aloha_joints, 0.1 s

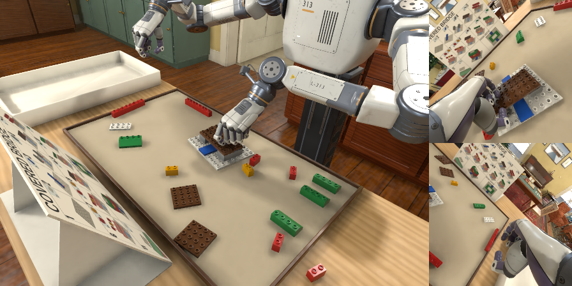R joints 36 64 -14 115 65 -86 20, 520 -358 181, 0 -1 -100, 98 17 0, 15, tips 18 26 106, 17 68 107, 6 44 74, -10 40 66, -21 40 59. L joints 68 30 -83 112 36 -79 71, 527 28 38, 1 -1 -100, -98 20 -1, 14, tips 18 -26 106, 18 -66 107, 6 -44 64, -10 -43 56, -22 -42 51. Torso joints 653. Base. Camera 1029 460 519, -57 -57 -59, -72 69 3
[1.191, 0.525, -1.454, 1.952, 0.622, -1.376, 1.245, 0.15, 0.018, -0.026, 0.106, 0.018, -0.066, 0.107, 0.006, -0.044, 0.064, -0.010, -0.043, 0.056, -0.022, -0.042, 0.051, 0.621, 1.112, -0.249, 2.008, 1.132, -1.493, 0.352, 0.15, 0.018, 0.026, 0.106, 0.017, 0.068, 0.107, 0.006, 0.044, 0.074, -0.010, 0.040, 0.066, -0.021, 0.040, 0.059, 0.653, 0.000, 0.000, 0.000]

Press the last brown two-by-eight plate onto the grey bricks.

[1.193, 0.525, -1.453, 1.954, 0.624, -1.378, 1.244, 0.18, 0.017, -0.024, 0.107, 0.017, -0.069, 0.108, 0.006, -0.044, 0.064, -0.010, -0.043, 0.057, -0.022, -0.042, 0.051, 0.621, 1.112, -0.250, 2.008, 1.132, -1.493, 0.352, 0.16, 0.017, 0.027, 0.107, 0.017, 0.067, 0.107, 0.006, 0.044, 0.074, -0.010, 0.040, 0.066, -0.021, 0.040, 0.059, 0.653, 0.000, 0.000, 0.000]
